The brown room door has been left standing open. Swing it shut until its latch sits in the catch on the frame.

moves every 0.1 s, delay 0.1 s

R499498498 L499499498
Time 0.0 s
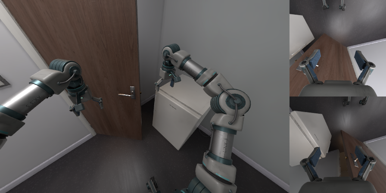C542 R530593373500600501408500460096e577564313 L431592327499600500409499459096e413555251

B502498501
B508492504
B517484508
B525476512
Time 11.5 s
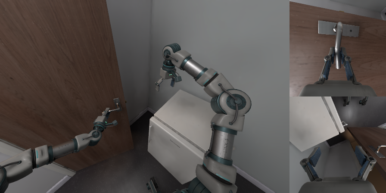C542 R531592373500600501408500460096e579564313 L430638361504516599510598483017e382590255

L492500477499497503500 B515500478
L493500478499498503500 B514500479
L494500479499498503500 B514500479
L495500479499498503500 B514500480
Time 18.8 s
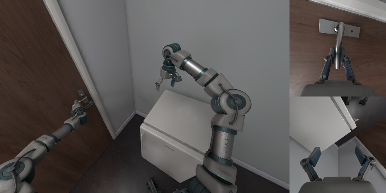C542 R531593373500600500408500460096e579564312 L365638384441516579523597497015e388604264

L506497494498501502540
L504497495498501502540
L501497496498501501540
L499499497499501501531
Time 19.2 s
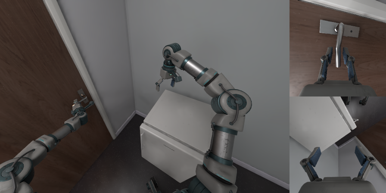C542 R531592373500600501408500460096e578564312 L366637384442517580521598495050e387604265

L503499492
L513495479e494490490
L523491467
L526490461
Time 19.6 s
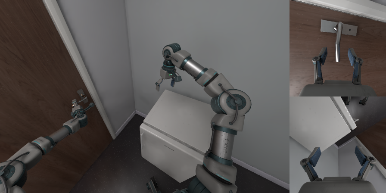C542 R531593373500600500408500460096e578564312 L371636376442516580520598495062e383599259

L526491461
L524491464
L523492467
L521493471
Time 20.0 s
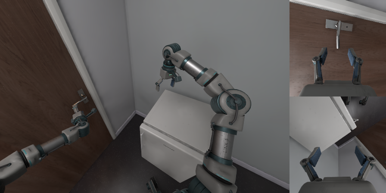C542 R531593373500600500408500460096e577564312 L382632360443516580521598495062e378594251

L516493477500499500500
L509495487
L503498495
hold
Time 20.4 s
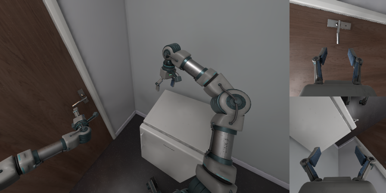C542 R531593373500600500408500460096e577564313 L387631354442516580520598495062e377593249

hold
hold
hold
hold
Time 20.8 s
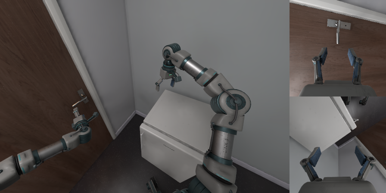C542 R531593373500600500408500460096e577564313 L387631354442516580521598495062e377593249

hold
hold
hold
hold
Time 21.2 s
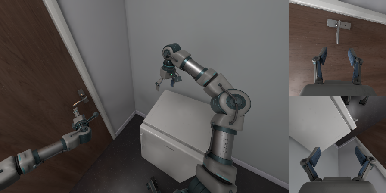C542 R531593373500600500408500460096e577564313 L387631354442516580521598495062e377593249

done
